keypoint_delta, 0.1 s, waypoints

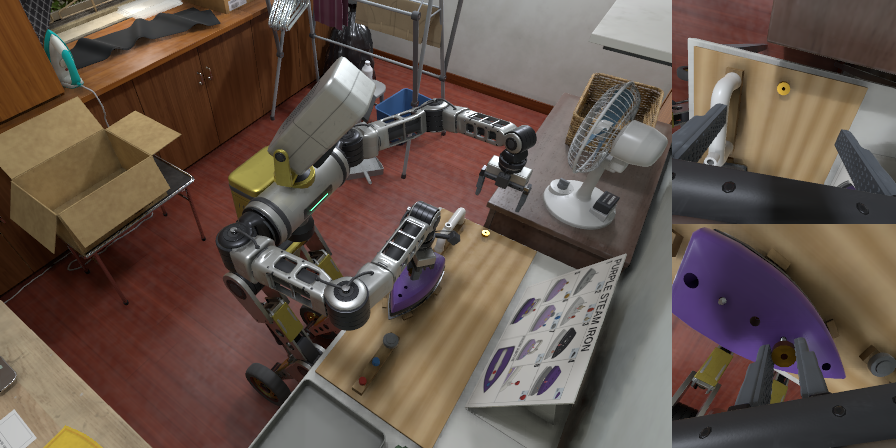R 201 951 705, 0 100 0, 24 0 -97, 23. L 466 895 922, 0 100 0, 81 0 -58, 110. Base. Camera 1065, 0 74 68, 100 0 0

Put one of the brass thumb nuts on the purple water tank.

R500504501502499490497499509 L500500500500500500500500500 B499500500
